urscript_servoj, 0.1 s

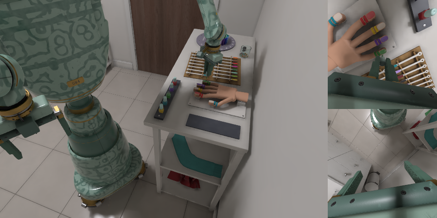R joints 102 40 -107 120 -117 91 -128, 380 -154 1059, 0 0 -100, 0 100 0, 110. L joints -17 98 -29 95 108 -46 98, 264 578 898, 0 1 -100, -99 10 0, 15. Torso joints 426. Base. Camera 800 -73 1486, -56 40 -72, 59 81 0
servoj([1.7798, 0.7047, -1.8756, 2.0935, -2.0483, 1.5924, -2.2422]) # right
rq_move(0) # right
servoj([-0.3050, 1.7144, -0.5050, 1.6578, 1.8777, -0.8078, 1.7138]) # left
rq_move(221) # left
set_torso([0.426])
set_base([0.000, 0.000, 0.0000])

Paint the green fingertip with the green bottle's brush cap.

servoj([-0.3176, 1.7075, -0.5117, 1.6832, 1.8284, -0.7841, 1.7528]) # left
rq_move(239) # left
